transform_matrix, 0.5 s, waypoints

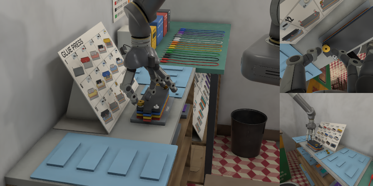R 466 207 93, 0 -1 -100, -38 -93 1, 28, tips 0 -27 175, 30 117 164, 0 25 178, -30 117 164. Base. Camera -162 1225 616, 49 -78 -39, -85 -52 -1
matrix: 0.926 -0.377 -0.001 0.466 -0.377 -0.926 -0.006 0.207 0.002 0.006 -1.000 0.093; gripper: 0.028; thumb: 0.000 -0.027 0.175; index: 0.030 0.117 0.164; middle: 0.000 0.025 0.178; ring: -0.030 0.117 0.164
base: 0.000 0.000 0.000

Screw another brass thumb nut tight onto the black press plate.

matrix: 0.760 0.650 0.007 0.466 0.650 -0.760 -0.002 0.208 0.004 0.006 -1.000 0.102; gripper: 0.029; thumb: 0.000 -0.028 0.175; index: 0.030 0.125 0.157; ring: -0.030 0.125 0.156
